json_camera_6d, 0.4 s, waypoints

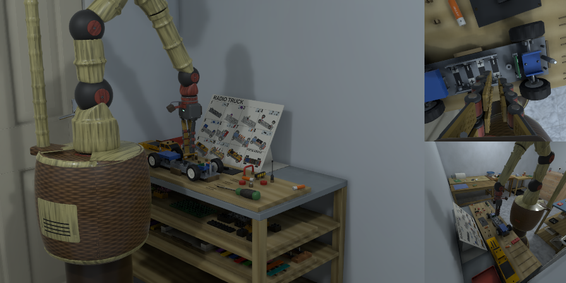R -84 25 2233, 2 97 24, 53 19 -82, 10. Camera 697, -1 -97 -25
{"arm": {"position": [-0.084, 0.025, 2.233], "rotation": [0.847, -0.140, 0.512, 0.531, 0.194, -0.825], "gripper": 0.010}}

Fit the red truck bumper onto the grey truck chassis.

{"arm": {"position": [-0.162, 0.012, 2.298], "rotation": [0.990, -0.045, 0.130, 0.137, 0.235, -0.962], "gripper": 0.056}}
